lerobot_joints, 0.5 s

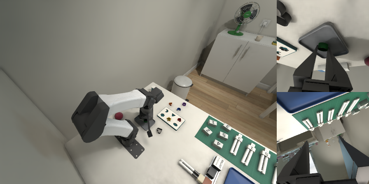R joints -32 -42 143 35 52 -17, 291 -332 124, 78 24 -58, -12 96 24, 75. L joints 4 -36 151 48 106 43, 214 307 25, 29 25 -92, -67 75 -1, 24. Camera -102 58 649, 51 51 -69, 70 -71 0
{"right_j1.pos": -32.1, "right_j2.pos": -41.6, "right_j3.pos": 143.4, "right_j4.pos": 35.4, "right_j5.pos": 51.7, "right_j6.pos": -16.9, "right_grip.pos": 100, "left_j1.pos": 3.7, "left_j2.pos": -35.5, "left_j3.pos": 150.7, "left_j4.pos": 48.2, "left_j5.pos": 105.8, "left_j6.pos": 43.2, "left_grip.pos": 32}

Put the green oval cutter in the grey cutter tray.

{"right_j1.pos": -32.0, "right_j2.pos": -41.6, "right_j3.pos": 143.4, "right_j4.pos": 35.4, "right_j5.pos": 51.7, "right_j6.pos": -16.9, "right_grip.pos": 100, "left_j1.pos": 3.6, "left_j2.pos": -34.9, "left_j3.pos": 150.7, "left_j4.pos": 48.0, "left_j5.pos": 105.8, "left_j6.pos": 43.5, "left_grip.pos": 60}
